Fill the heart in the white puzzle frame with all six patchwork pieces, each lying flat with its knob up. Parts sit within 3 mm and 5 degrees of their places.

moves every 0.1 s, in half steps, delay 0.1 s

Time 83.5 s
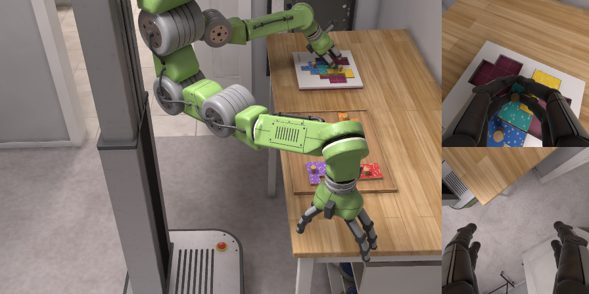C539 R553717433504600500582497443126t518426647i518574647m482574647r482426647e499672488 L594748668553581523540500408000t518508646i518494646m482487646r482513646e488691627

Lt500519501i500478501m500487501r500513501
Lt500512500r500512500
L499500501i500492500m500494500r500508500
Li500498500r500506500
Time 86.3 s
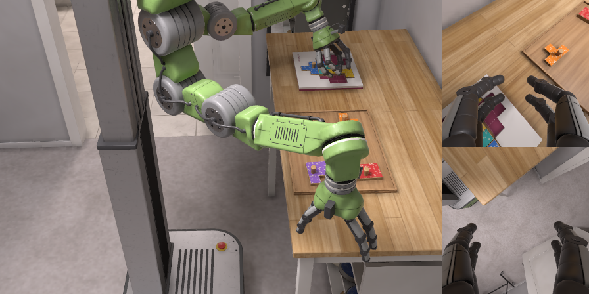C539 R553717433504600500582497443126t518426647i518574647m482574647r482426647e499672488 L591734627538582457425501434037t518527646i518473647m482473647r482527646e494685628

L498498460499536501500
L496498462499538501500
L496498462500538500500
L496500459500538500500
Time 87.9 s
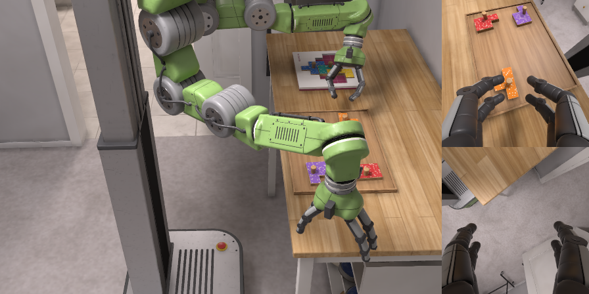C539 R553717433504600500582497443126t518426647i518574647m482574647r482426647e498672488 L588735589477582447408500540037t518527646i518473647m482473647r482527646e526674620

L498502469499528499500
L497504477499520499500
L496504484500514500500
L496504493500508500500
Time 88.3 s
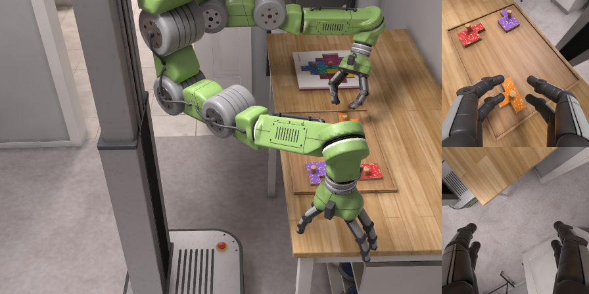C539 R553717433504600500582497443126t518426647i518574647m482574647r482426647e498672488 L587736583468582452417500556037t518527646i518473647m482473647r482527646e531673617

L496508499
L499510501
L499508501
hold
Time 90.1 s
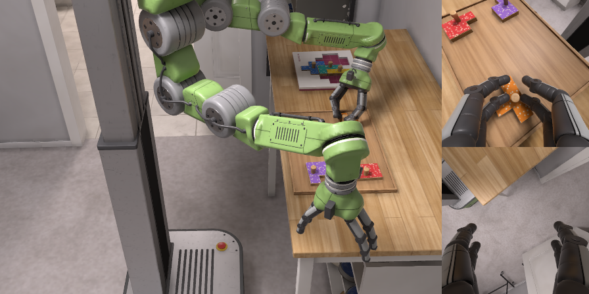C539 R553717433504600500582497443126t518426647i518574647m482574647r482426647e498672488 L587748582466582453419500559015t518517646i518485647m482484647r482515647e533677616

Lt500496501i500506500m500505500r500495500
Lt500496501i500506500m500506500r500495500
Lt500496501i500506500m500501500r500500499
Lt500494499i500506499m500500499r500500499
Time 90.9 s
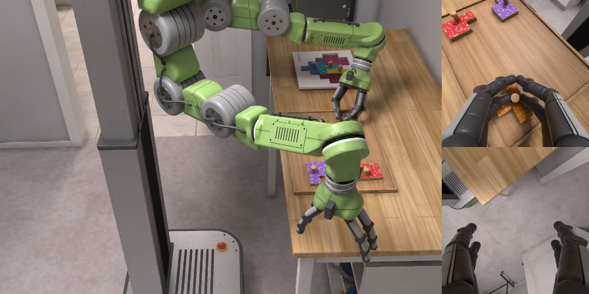C539 R553717433504600500582497443126t518426647i518574647m482574647r482426647e498672488 L587748582466582454419500559000t518507648i518494648m482486647r482514647e533677616

L499490501t500499498i500506497m500507498r500495498
L499482501i500504498
L496468501
L496458501
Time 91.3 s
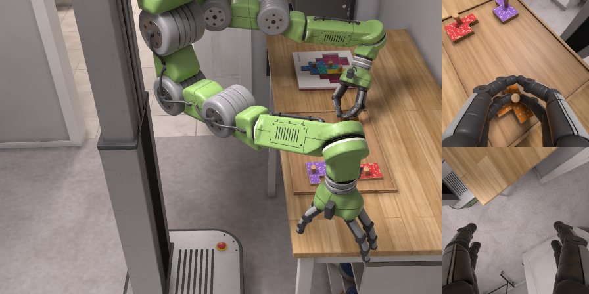C539 R553717433504600500582497443126t518426647i518574647m482574647r482426647e498672488 L587745582466582454419500559000t518508646i518495646m482488647r482514646e533676616

L496458501
L497466503
L497480503
hold
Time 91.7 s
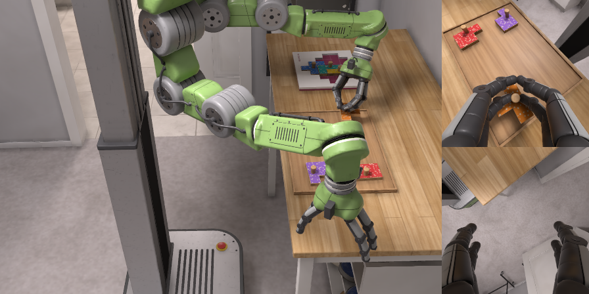C539 R553717433504600500582497443126t518426647i518574647m482574647r482426647e498672488 L587737582467582453419501559000t518508646i518495646m482488647r482514646e532673616

hold
L498492513500492500500
L500486523500482500500
L501486535500472500500
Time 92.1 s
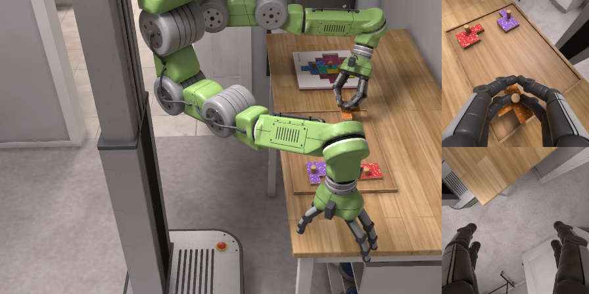C539 R553717433504600500582497443126t518426647i518574647m482574647r482426647e498672488 L588736583469582452417500555000t518508646i518495646m482488647r482514646e531672616

L502488542500466500500
L502488545500464500500
L504490544499462501500i500503498
L505494545499462501500
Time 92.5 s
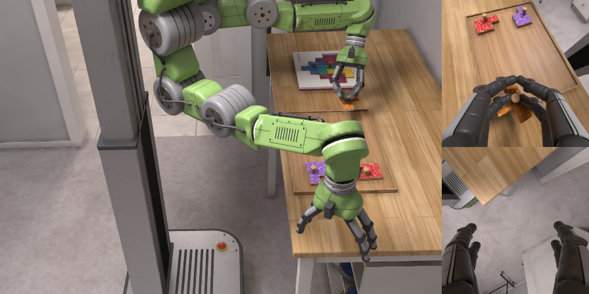C539 R553717433504600500582497443126t518426647i518574647m482574647r482426647e498672488 L589734591482582446405500532000t518508646i518495646m482488647r482514646e525673621

L504496544500462500500
L504494544500462500500t500498499
L504494544499462499500
L504496544499464499500
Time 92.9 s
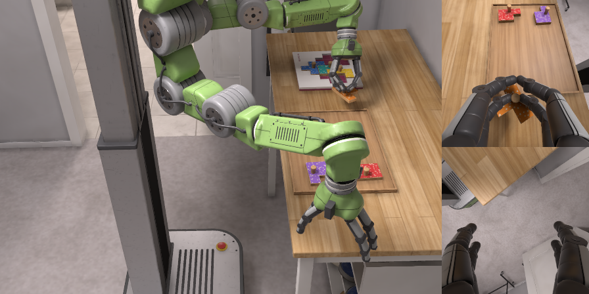C539 R553717433504600500582497443126t518426647i518574647m482574647r482426647e498672488 L591733601498582442400500504000t518508646i518495646m482488647r482514646e517676626

L501498544500464500500
L502496542500462500500
L502498542500462500500
L502498542500462500500
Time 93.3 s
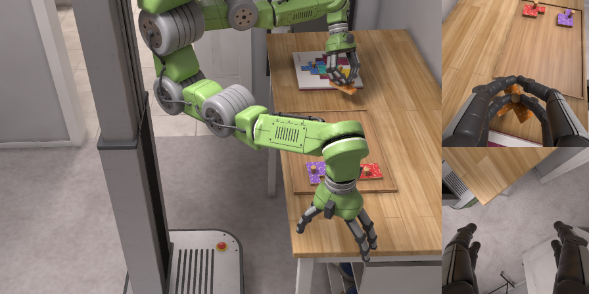C539 R553717433504600500582497443126t518426647i518574647m482574647r482426647e498672488 L593732611516582445404500472000t518508646i518495646m482488647r482514646e507678629

L501498544501462499500i500504499
L499498542501462499500
L501498541500464500500
L501498541500464500500
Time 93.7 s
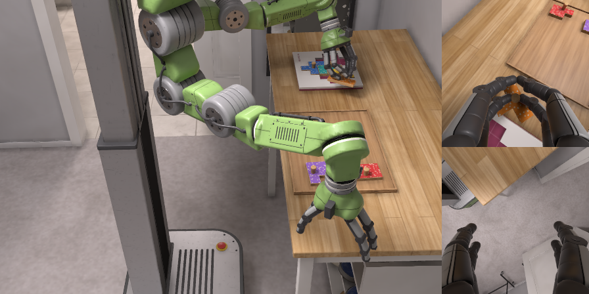C539 R553717433504600500582497443126t518426647i518574647m482574647r482426647e498672488 L594732619530582451414500449000t518508646i518495646m482488647r482514646e502680629

L501498541500462500500
L501498541501462499500
L498500541501462499500
L498500541499462499500
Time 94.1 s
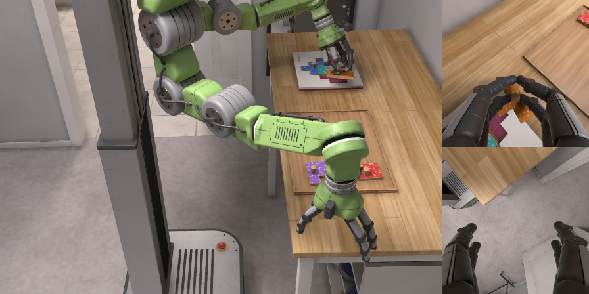C539 R553717433504600500582497443126t518426647i518574647m482574647r482426647e498672488 L595732629542582461431501427000t518508646i518495646m482488647r482514646e496681628

L498500541499462499500
L499498540501462499500
L499498540501462499500
L498498541500462500500
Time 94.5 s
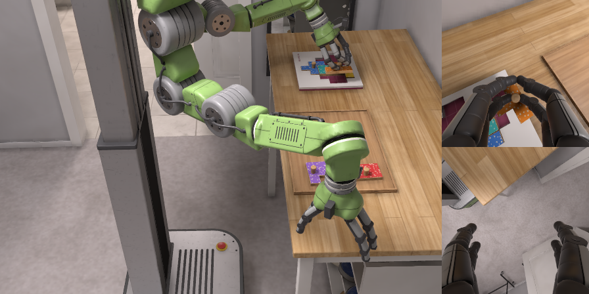C539 R553717433504600500582497443126t518426647i518574647m482574647r482426647e499672488 L595732637552581474455501411000t518508646i518495646m482488647r482514646e491682627

L498500541500462500500
L497500540501462499500
L497500540501462499500
L497500540500462500500
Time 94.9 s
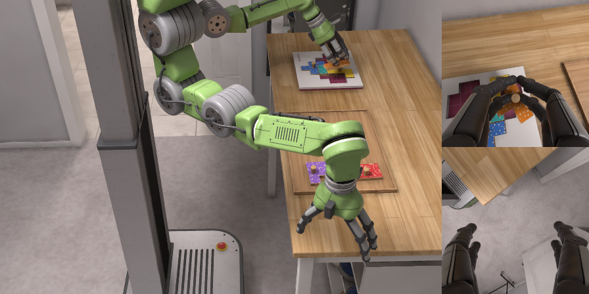C539 R553717433504600500582497443126t518426647i518574647m482574647r482426647e499672488 L595732648558581492486501401000t518508646i518495646m482488647r482514646e487682626

L498498541501462501500
L497500540501462501500
L497500540501462499500
L497502540501462499500
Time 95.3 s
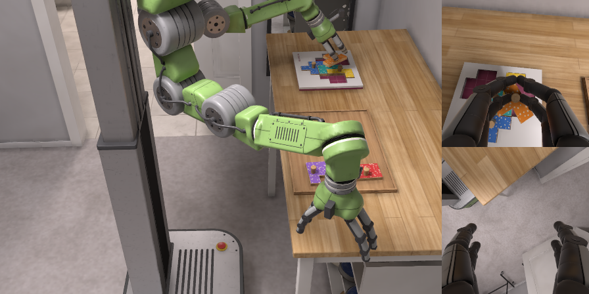C539 R553717433504600500582497443126t518426647i518574647m482574647r482426647e499672488 L595732656557582507510501401000t518508646i518495646m482488647r482514646e487682626

L497502540500462500500
L494500540500462500500
L495500541503462500500
L497502540503462500500
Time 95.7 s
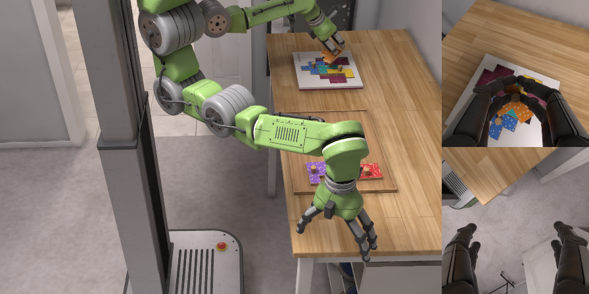C539 R553717433504600500582497443126t518426647i518574647m482574647r482426647e499672488 L595733665553581523538501408000t518508646i518495646m482488647r482514646e488682626

L497502540500462500500
L495502541500462500500
L494504540500462500500
L495502538501462499500
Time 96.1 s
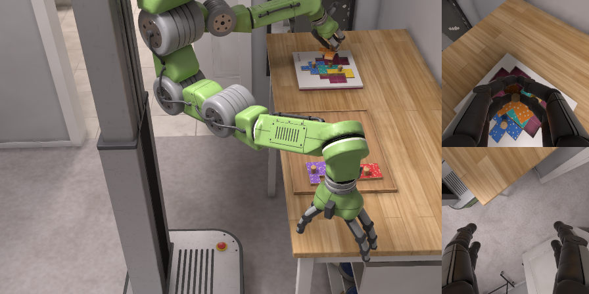C539 R553717433504600500582497443126t518426647i518574647m482574647r482426647e499672488 L594733674545581537563501422000t518508646i518495646m482488647r482514646e492681627

L495504538503464500500
L497504534501468501500
L497506528500474500500
L497506520500482500500
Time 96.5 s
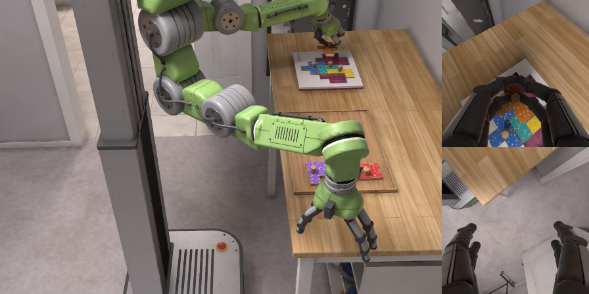C539 R553717433504600500582497443126t518426647i518574647m482574647r482426647e498672488 L594735682534581547580501441000t518508646i518495646m482488647r482514646e498681629

L496506513500488500500
L496508507
L497510503500498500500
L497510500
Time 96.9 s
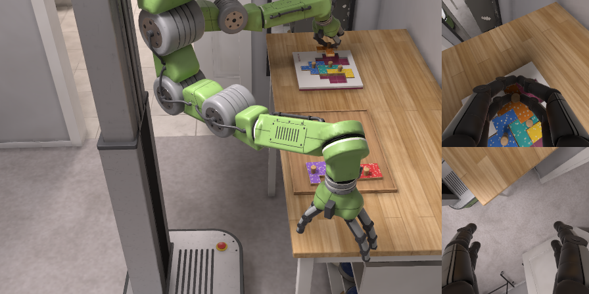C539 R553717433504600500582497443126t518426647i518574647m482574647r482426647e498672488 L593737684530581550585501447000t518508646i518495646m482488647r482514646e501681630

L497506500
hold
hold
hold
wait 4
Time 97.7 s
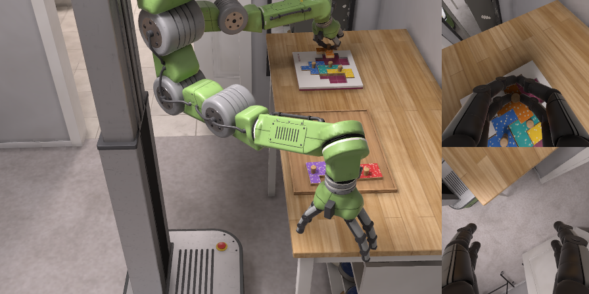C539 R553717433504600500582497443126t518426647i518574647m482574647r482426647e498672488 L593738684530581550585501447000t518508646i518495646m482488647r482514646e501681630

L499512501
L499524501
L499528501
L499528501
